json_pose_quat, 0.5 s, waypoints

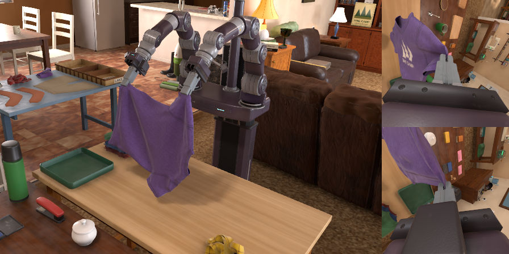R 634 -89 1271, 70 1 -71, 71 1 70, 3. L 634 211 1308, 70 1 -71, 71 0 70, 3. Base. Camera 1608 934 1711, -74 -53 -40, -60 80 5
{"right": {"position": [0.634, -0.089, 1.271], "rotation": [0.268, 0.649, 0.658, 0.270], "gripper": 0.003}, "left": {"position": [0.634, 0.211, 1.308], "rotation": [0.265, 0.653, 0.654, 0.274], "gripper": 0.003}, "base": [0.000, 0.000, 0.000]}

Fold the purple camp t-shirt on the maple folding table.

{"right": {"position": [0.682, -0.072, 1.273], "rotation": [0.266, 0.650, 0.659, 0.269], "gripper": 0.000}, "left": {"position": [0.671, 0.225, 1.315], "rotation": [0.262, 0.655, 0.655, 0.272], "gripper": 0.000}, "base": [0.001, 0.000, 0.000]}
